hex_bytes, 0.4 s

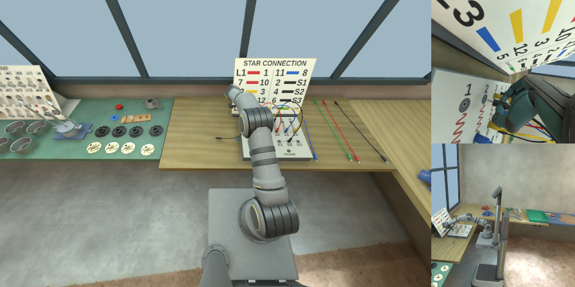R 239 592 544, 42 72 -55, 79 0 61, 3, tips 15 26 90, 16 45 92, 6 38 53. Base. Head 0 57. Camera 664, 0 84 54, 100 0 0

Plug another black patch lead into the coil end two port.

83B814840800800800FFF800800800800800800800800800800800800800800
